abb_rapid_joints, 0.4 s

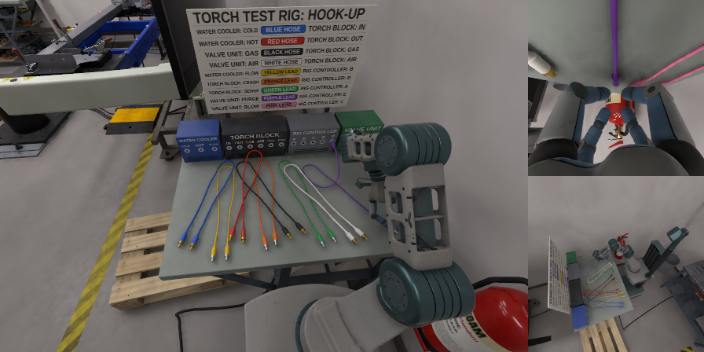R joints 73 -74 41 99 65 68 50, 336 -311 53, -60 -36 -71, -8 -86 50, 33, tips 0 -26 158, 26 0 158, 0 26 158, -26 0 157. Torso joints 578. Base. Head -6 49. Camera 18 155 688, 66 -7 -75, -10 -100 0
MoveAbsJ [73.0,-74.4,41.1,99.2,65.1,67.7,50.0], vmax, fine, tool0;
g_MoveTo 33.3;
Set_thumb [0.0,-26.4,157.6];
Set_index [26.3,0.0,157.6];
Set_middle [0.0,25.9,157.6];
Set_ring [-26.3,0.0,157.3];
Set_torso [578.1];
Set_base [0.0,0.0,0.0];
Set_head [-5.7,48.6];

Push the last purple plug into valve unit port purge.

MoveAbsJ [72.5,-74.9,46.0,97.3,62.2,66.4,53.9], vmax, fine, tool0;
g_MoveTo 33.8;
Set_thumb [0.0,-26.2,157.9];
Set_middle [0.0,26.2,157.7];
Set_ring [-26.6,0.0,157.4];
Set_base [0.1,0.0,0.0];
Set_head [-5.8,48.6];
